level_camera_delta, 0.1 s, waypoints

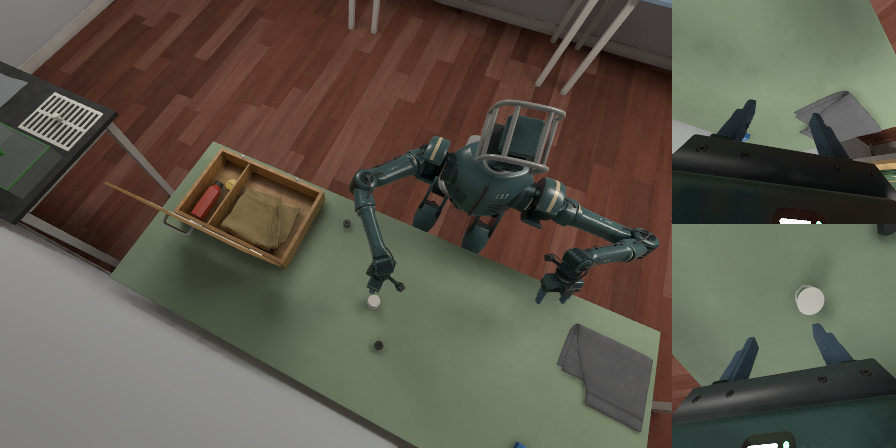R 135 1306 338, -1 100 0, -45 0 -89, 77. L 743 1258 257, 0 91 -41, 100 0 1, 75. Base. Camera 2235, -1 91 40, 100 1 0

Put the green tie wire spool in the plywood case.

R496532454499502500500 L500500500500500500500 B500499500
